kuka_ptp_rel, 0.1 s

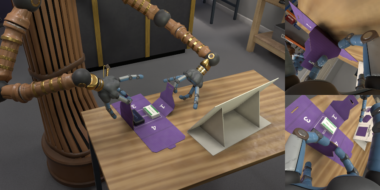R joints 87 43 -101 123 71 -64 56, 579 -137 172, 31 70 -65, 91 -41 0, 25, tips 0 -23 163, 121 0 175, 1 21 163, -122 0 175. L joints 36 58 -82 51 112 -88 -107, 708 148 67, -34 -72 -61, 26 55 -79, 47, tips 0 33 163, 146 0 157, 0 -33 163, -146 0 157. Torso joints 400. Base. Camera 1301 -1022 1010, -47 66 -59, 82 58 0

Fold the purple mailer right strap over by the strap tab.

R: PTP_REL {A1 -2.84, A2 2.15, A3 1.27, A4 0.94, A5 -2.24, A6 -3.21, A7 4.13}
R: GRIP(9.5)
R: SET_thumb({thumb_x 0.0, thumb_y 1.1, thumb_z -1.0})
R: SET_index({index_x -1.4, index_y 0.0, index_z 0.6})
L: GRIP(46.6)
